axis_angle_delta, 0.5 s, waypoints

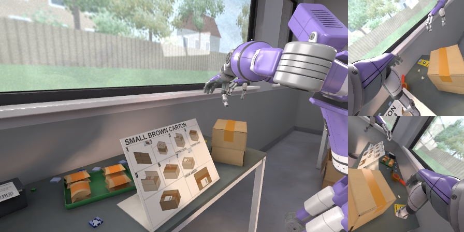R 469 -291 341, 19 18 -97, 69 68 26, 78, tips 15 1 124, 21 93 125, 4 93 126, -13 94 121. L 469 131 363, 19 -18 -96, -68 68 -26, 96, tips 16 31 112, 21 -124 112, 4 -124 113, -13 -125 110. Base. Camera 228 980 477, 47 -86 -22, -88 -48 2

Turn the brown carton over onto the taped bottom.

right position: 0.2 0.1 0.0; rotation: -0.86 -0.01 0.51 0.2; gripper: 7.7; thumb: -0.1 -0.1 0.0; index: 0.0 0.1 0.0; middle: 0.0 0.0 0.0; ring: 0.0 0.1 0.0
left position: 0.2 0.1 0.0; rotation: 0.28 0.95 -0.11 0.1; thumb: 0.0 0.0 0.0; middle: 0.0 -0.1 0.0; ring: 0.0 0.0 0.0
base: -4.4 -4.0 8.6
